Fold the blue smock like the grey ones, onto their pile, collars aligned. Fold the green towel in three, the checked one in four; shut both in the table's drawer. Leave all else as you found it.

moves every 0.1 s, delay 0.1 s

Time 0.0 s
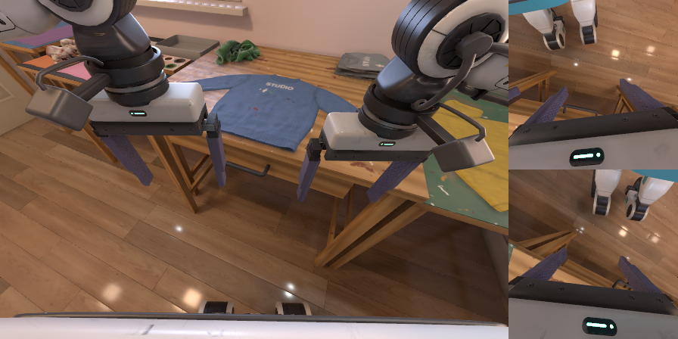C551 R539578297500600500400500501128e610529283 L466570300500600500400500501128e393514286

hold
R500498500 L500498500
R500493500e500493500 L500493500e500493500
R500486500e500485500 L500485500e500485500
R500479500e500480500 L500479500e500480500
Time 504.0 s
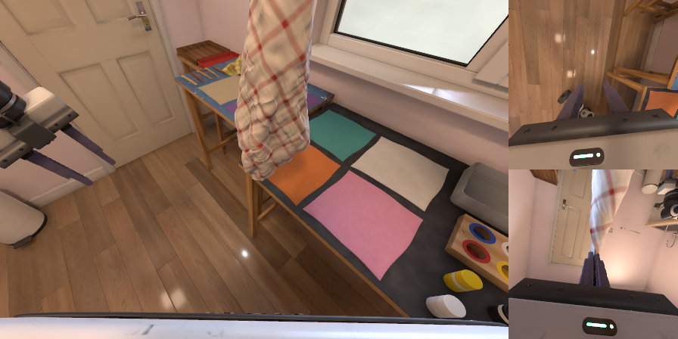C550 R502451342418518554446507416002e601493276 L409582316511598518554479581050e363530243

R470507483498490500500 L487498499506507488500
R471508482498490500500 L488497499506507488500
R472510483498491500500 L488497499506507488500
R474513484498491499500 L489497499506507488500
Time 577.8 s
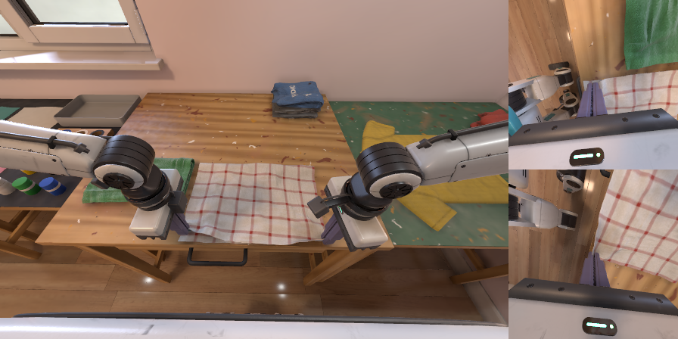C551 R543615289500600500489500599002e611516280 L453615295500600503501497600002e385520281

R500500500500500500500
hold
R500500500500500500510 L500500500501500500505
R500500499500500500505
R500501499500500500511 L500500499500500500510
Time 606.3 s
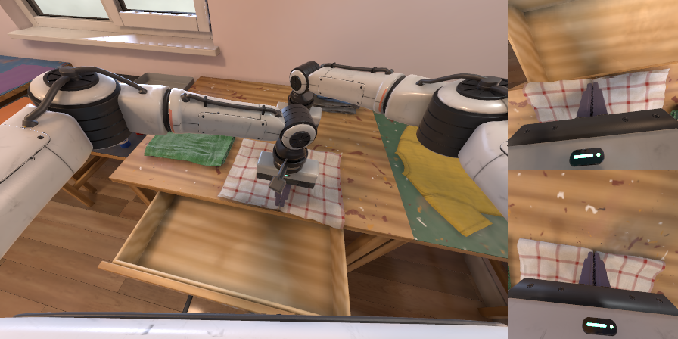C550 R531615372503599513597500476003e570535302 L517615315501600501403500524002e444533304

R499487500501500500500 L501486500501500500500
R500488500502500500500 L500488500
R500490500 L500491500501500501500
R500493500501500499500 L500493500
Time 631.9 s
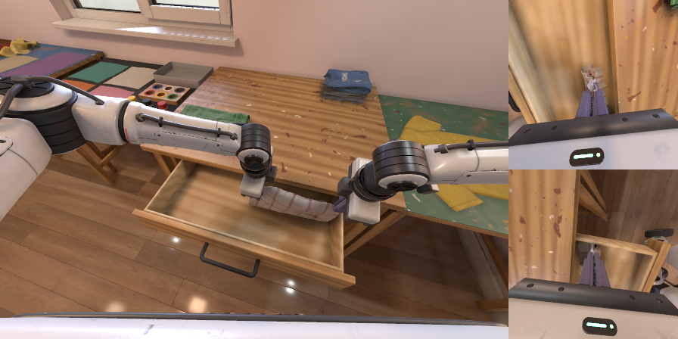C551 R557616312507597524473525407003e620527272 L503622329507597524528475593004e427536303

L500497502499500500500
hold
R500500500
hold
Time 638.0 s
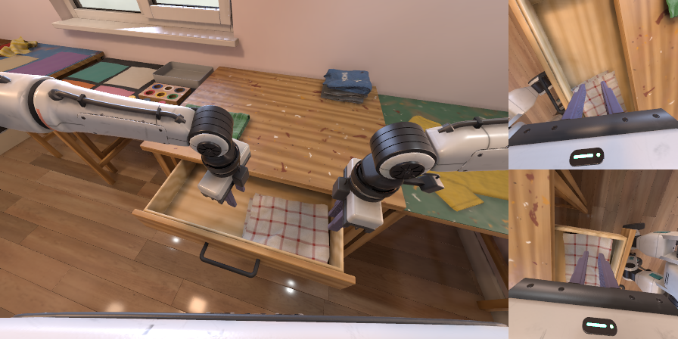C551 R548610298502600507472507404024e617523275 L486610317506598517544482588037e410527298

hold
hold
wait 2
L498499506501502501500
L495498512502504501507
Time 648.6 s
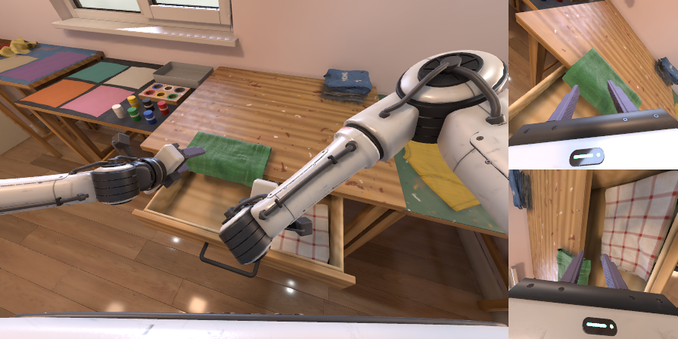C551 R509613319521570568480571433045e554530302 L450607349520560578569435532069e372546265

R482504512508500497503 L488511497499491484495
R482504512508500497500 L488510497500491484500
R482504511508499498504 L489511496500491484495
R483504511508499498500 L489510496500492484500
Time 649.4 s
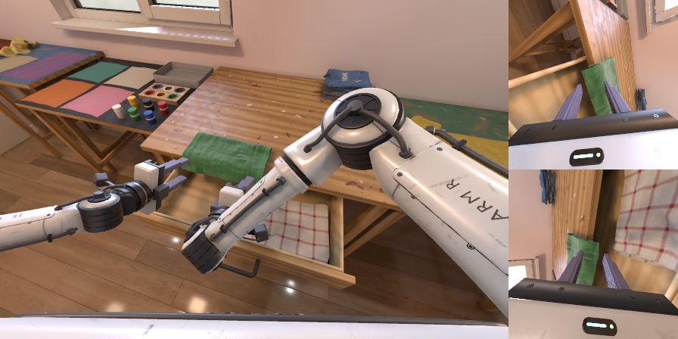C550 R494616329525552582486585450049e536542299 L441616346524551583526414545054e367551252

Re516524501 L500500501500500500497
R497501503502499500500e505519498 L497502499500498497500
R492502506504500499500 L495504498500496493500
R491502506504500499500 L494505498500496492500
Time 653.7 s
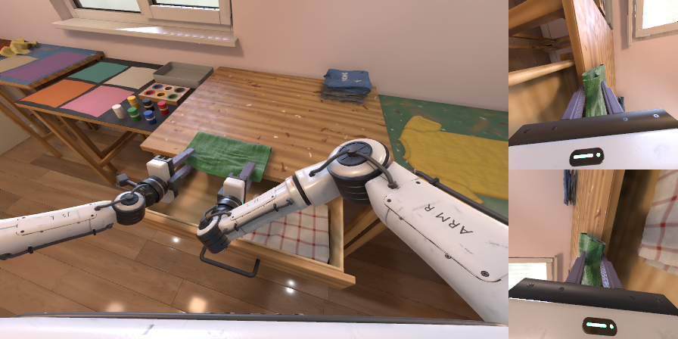C551 R496617346527531591492595470028e541557297 L444617361527531591509405529038e373563258

R499502497500500500494 L499501498500499500492
R499502498 L499502498
R499503498500500501494 L500503498500500500494
R500503499 L500503498
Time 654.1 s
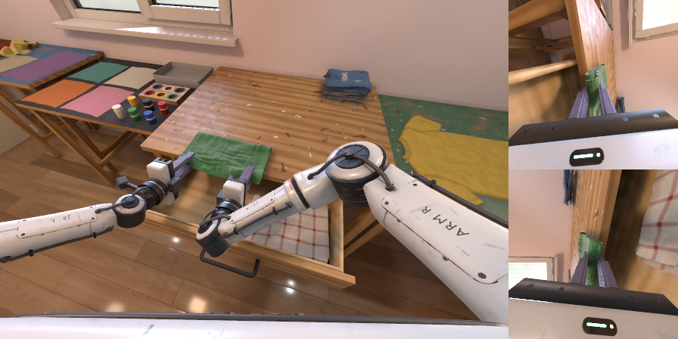C551 R495618345527531591491595471016e541559296 L444618360527531591509405529016e373563257

R500503499500500500494 L499502499500500500494
L499502499
R499502499 L499503499
hold
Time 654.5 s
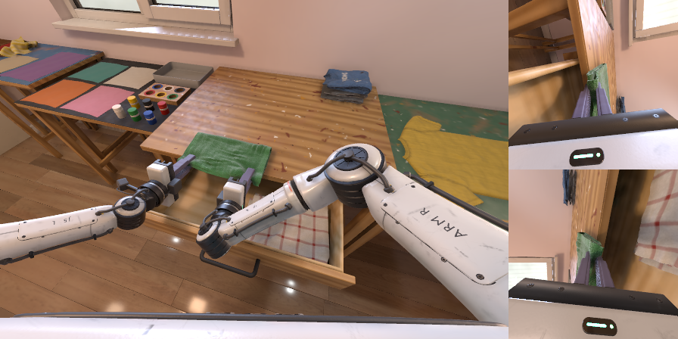C550 R495619345527530591491595471013e540559296 L444619360527530591509405529012e373564257

hold
hold
R500501499500500500495 L500500500500500500495
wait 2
L500501500
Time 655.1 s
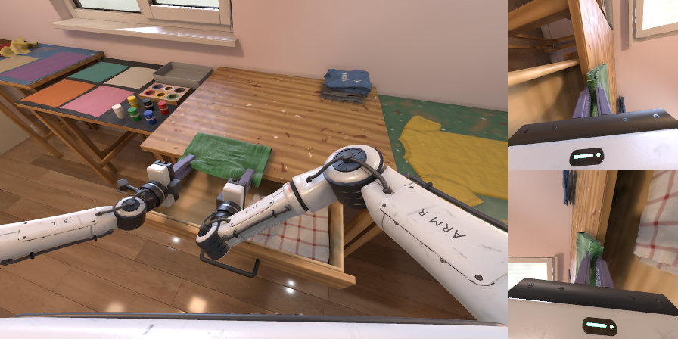C550 R495619345527530592491595471010e540560296 L444619360527530592509405529011e374564257

R500501501499500500495 L500501500499500500495
R500501501499500500495 L500501500499500500495
hold
hold
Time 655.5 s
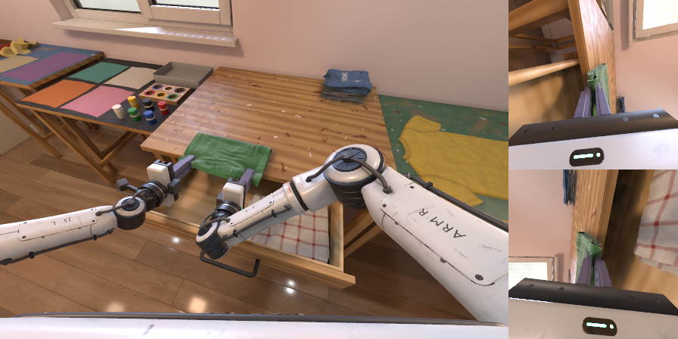C550 R495619345527530591491595471008e540559296 L444619360527530591509405529010e373564257

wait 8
R500501498498500501500 L499501498498500501500
R499501496496500501500 L498501496496500501500
R498502494493500502500 L497501494494500502500
R497502491491500502500 L497501492492500502500
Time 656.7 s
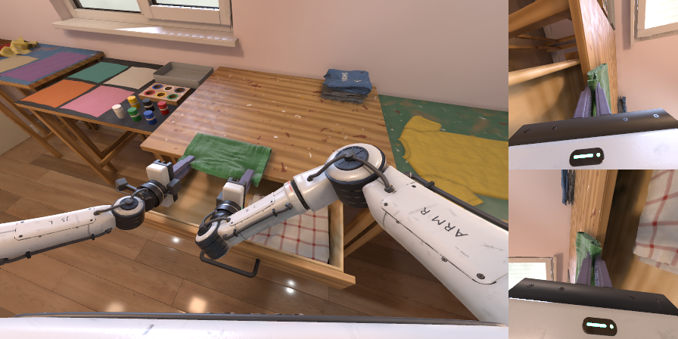C550 R495619344527533591490595469009e541559296 L444619359526533591509406532010e373563257

R496501489490500503500 L495501489490500503500
R495501488489500503500e507492504 L495501487489500503500
R495503487489500503500e505494503 L495503486489500503500
R495506486489500503500 L495506486489501503500
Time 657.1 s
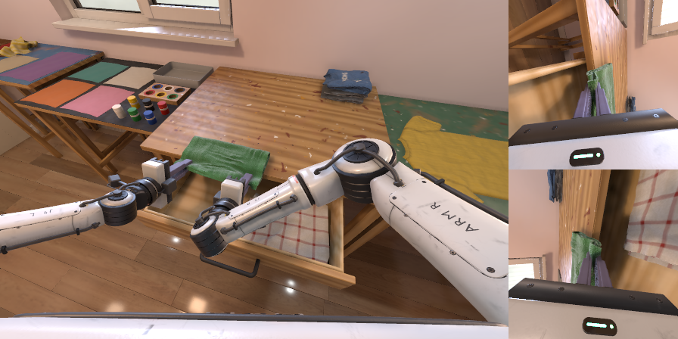C551 R493619339525546585487589455008e543557297 L442619354525546585513411544009e370556257

R495510486491500503500 L495510487491500503500
R496514486492500502500 L496513487492500502500
R495516487493500502500 L495515487493500502500
R495515487493500502500 L495516487493500502500
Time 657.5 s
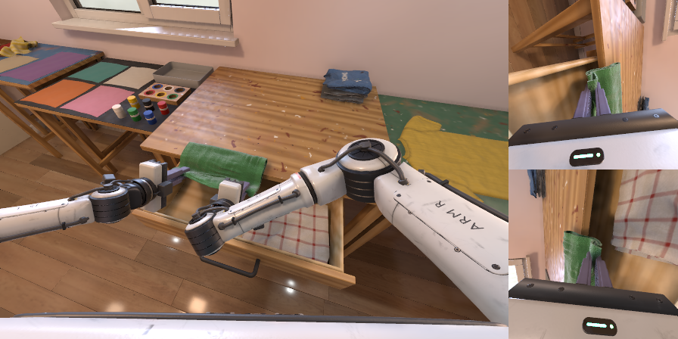C551 R491623333523559578484581444008e545558297 L440623348523559578517419556009e369552256

R495516488493500502500 L495517488493500502500
R496517488492500503500 L495517489492500502500
R497517489492501503500 L496518489492500502500
R496517489492500502500 L497517489492500503500e502497506
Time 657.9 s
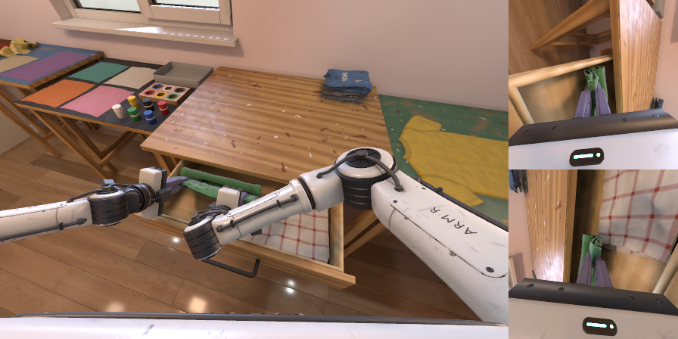C551 R489631327520569570481573434008e545562296 L438631342521568570519427566009e369551256

R496516488492500502500 L496516488492500503500e501496505
R495515486493500503500 L495514487493500502500e501497503
R496512487494500502500 L496512487494500502500
R496509489495500501500 L496509488494500502500
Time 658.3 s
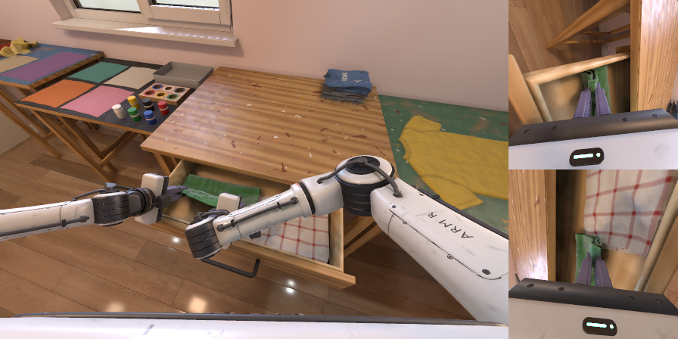C551 R487638322518576563479565427008e546565295 L436638338519575563522434572009e369550258

R497507491496500501500 L497506491496500501500
R498505494497500501500 L498505494497500500500
R499502497498500501500
hold
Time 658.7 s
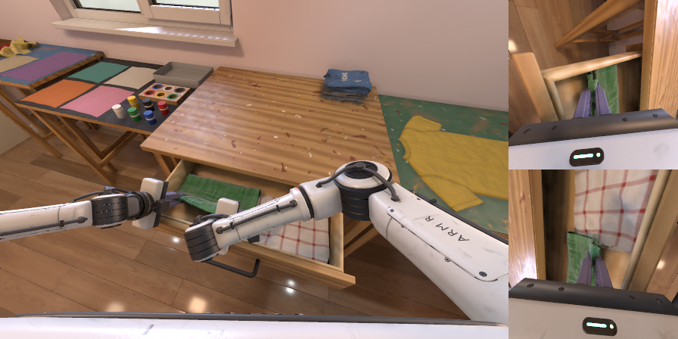C550 R486641318517580558478560423008e546567294 L435641333518580558523440576009e369550258

L500500500
hold
R500500500
R500503499499500500500 L499503498498499501500
R499505497497500501500 L499506496496499502500
R498507496494500502500 L499508496495500502500
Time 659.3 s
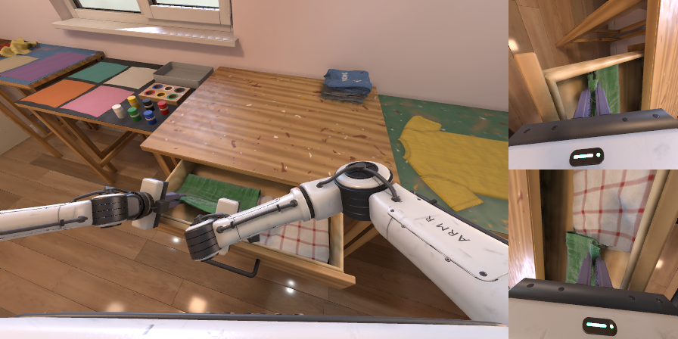C550 R486641318517580557478560423008e546567294 L434641333517580557523441577009e369550258

R498508495493500502500e504500501 L499509495493500502500
R499507496494500502500e503499501 L498507495494500502500
R499505497495500502500 L499504496495500502500
hold
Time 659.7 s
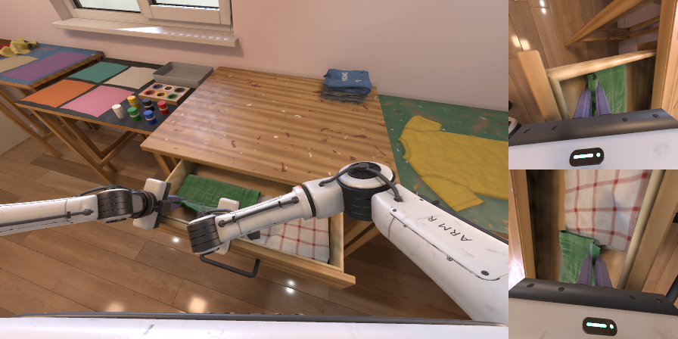C551 R485644316515585550476552418008e547567294 L434645331514585550524448582009e370549261

hold
hold
hold
R500500499498500500506 L500500500498500500510
R500500498496501501520 L500499500496500501518
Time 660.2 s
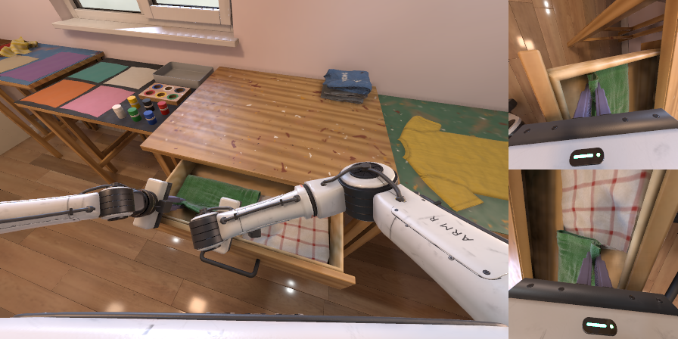C550 R485645316514586548476550417008e548567294 L434645331514587548525450583009e371549261

R500499499495501502500 L500499500495500501500
R500500499495500501500 L499499500496500501500
R500499500497500501500 L500500500497500501500
L500500500
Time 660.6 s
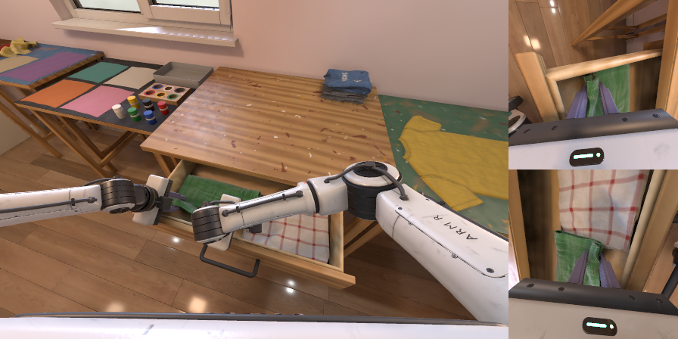C551 R485645315513589543475545414028e549567294 L434645331513589543525455586027e372548263

R500500500
hold
hold
hold
R500499498498500500500 L500499498499500500500
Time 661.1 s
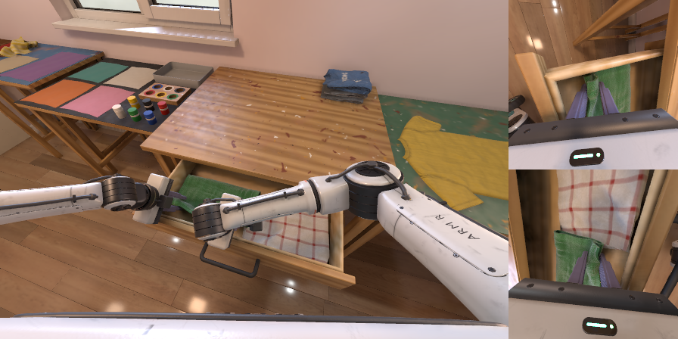C550 R485645315512590542474544414028e550567294 L434645331512590542526457586027e372548264

R499499497496500501500 L499499497497500501500
R499498496495500501500 L499498496495499501500
R498497495493500502500 L499497494493500502500
R498494495492500502500 L498494494492500502500
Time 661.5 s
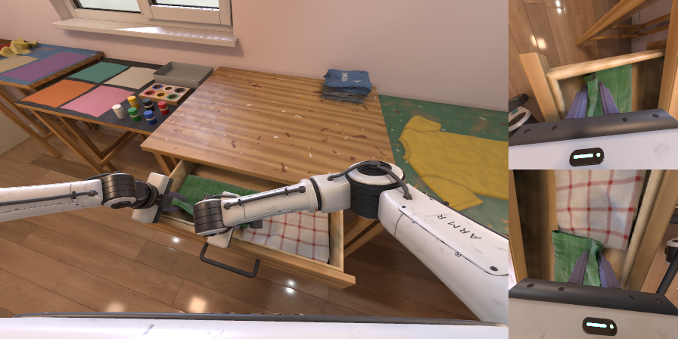C551 R485644314511592537474539412028e551567295 L433644329511592538525461588027e372547265

R499491494492499502500 L498491494492500502500
R499487494493499502500 L498487494493500502500
R498484495495500502500 L499485494494500502500
R498483497496501501500 L499483496496500502500
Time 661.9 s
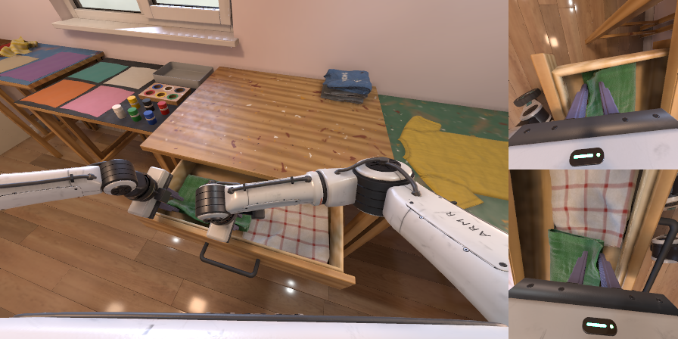C551 R484640311508596526474528408028e553565296 L433640327508596527527472592027e373544267

R499483497497500501500 L499483497497500501500
R500483498498500501500 L500483498
R500483499 L500483499498500500500
R500485499498500500500 L499485499
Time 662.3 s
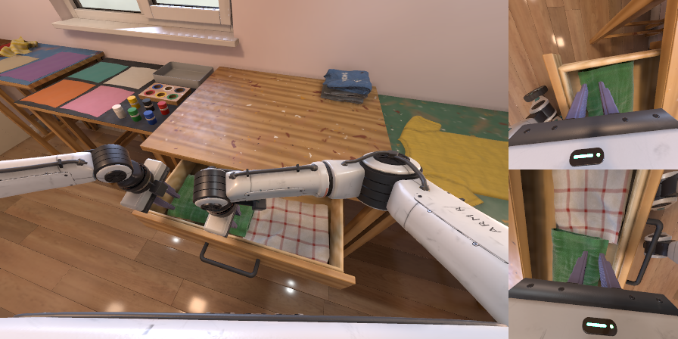C551 R484633310506597522473523407028e555563297 L432633325507597523527476593027e372541266

R499486499 L499486499499500501500
R499489499 L500489499e500493501
R500492499 L500492499499500500500
hold
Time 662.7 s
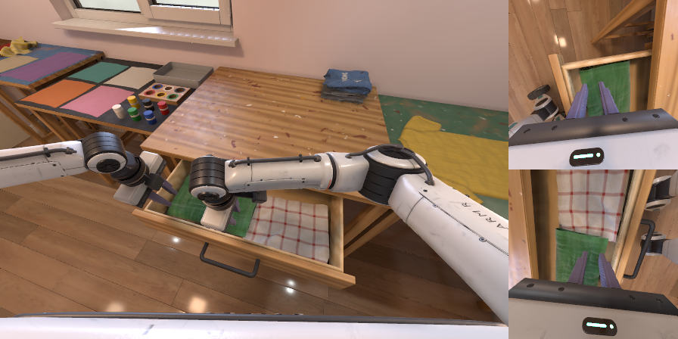C550 R483627310506598520473521406028e554560298 L432627325506598521527478594027e372539266

hold
R499500500499500500500 L500500501
hold
hold
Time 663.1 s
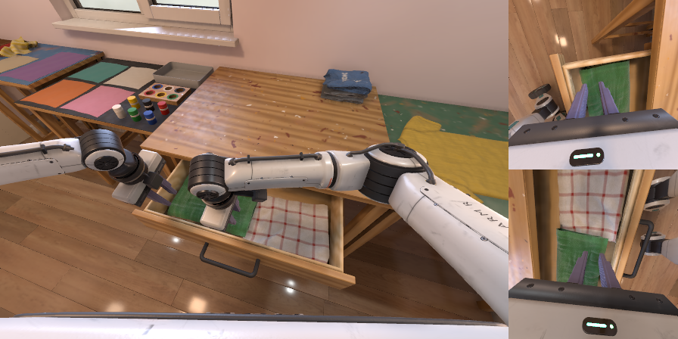C550 R483626310506598520473521406028e554560298 L432626325506598520527479594027e372538266

R503496500 L502497497500500500497
R507491501 L504493493499500501495
R510486502 L505489489498500501500
R513482503501500500500e513488504 L508487485
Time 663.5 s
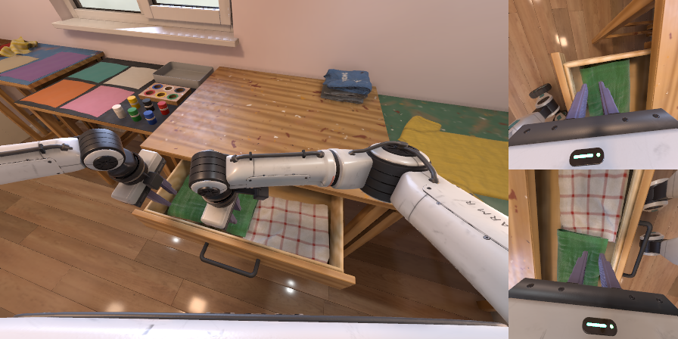C551 R485624310506598519473520406028e556559298 L433624323506598520527479594027e372537266

R518480504 L511488479497501499496
R523480504501500500506 L514490473495501498492
R527483505501500500500 L518495467494500496500
R530485506502500499510 L521499462494500495496
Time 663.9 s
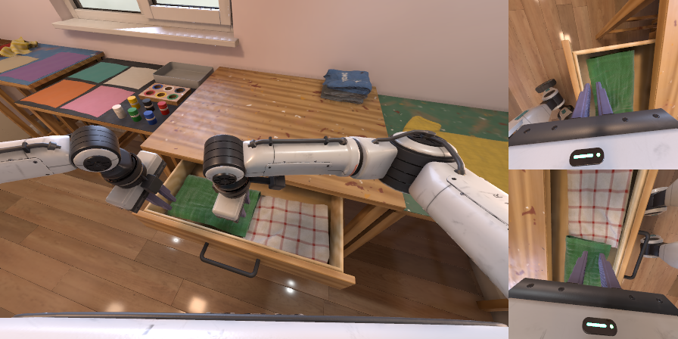C550 R492616311506598521473522406028e564554300 L437619314507599515528483595014e371536265

R532487506 L521501460493501494500
R532488505502501499508 L522502460493501494500
R534488505502501499500 L522505462494500494500e500501499
R536488504502500499503 L522508465495500495497
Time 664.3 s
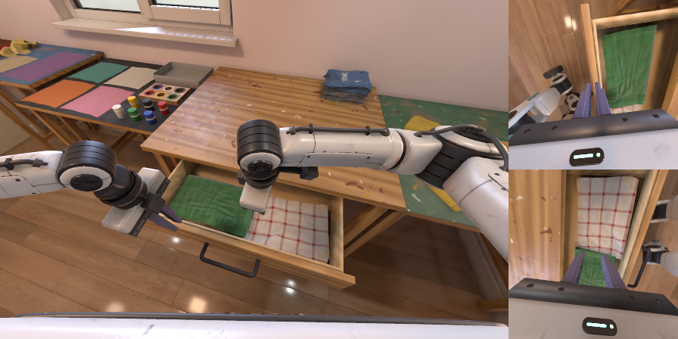C551 R508609314506597524472525407041e580550298 L448620295516599505527491596010e370537263

R538488504502500499500 L522512471497500495500
R540489503502500499503 L522517475498500496495
R542490503502500499500 L522519477498500497500
R542490503502500499504 L522519478499500497500
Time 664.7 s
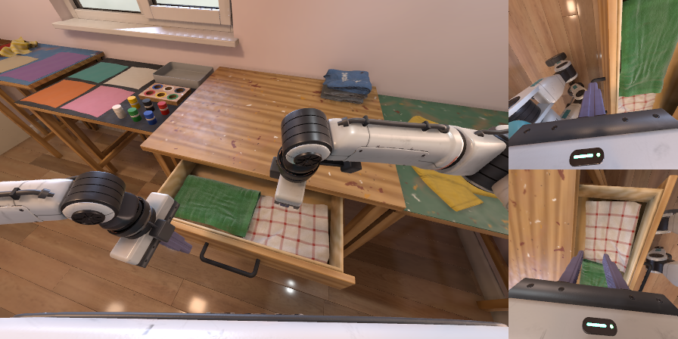C550 R523604315507596527473528408047e592548293 L456625284522598501527493596000e371541265

R542490502 L520520480499500497500
R542490501502500498504 L517521483499500497500
R540492501e534490473 L513522491
R537494500502501499503e531489472 L510522496
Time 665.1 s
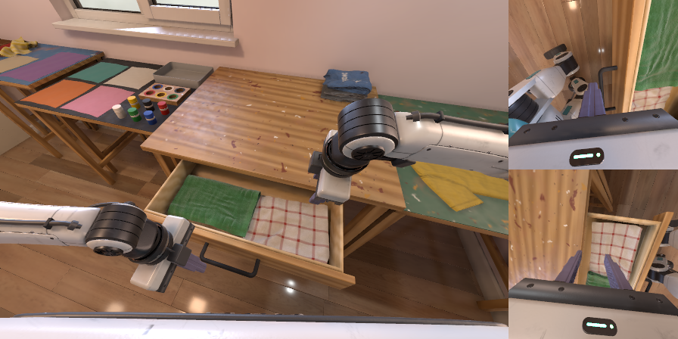C550 R541600316508595530473531409055e609545283 L465633275526597500526493596000e376548270

R532496500e525494474 L507520499
R526496500501500499500e519496478 L505517501
R520498499 L503513501
R514499500501500499500 L502509500
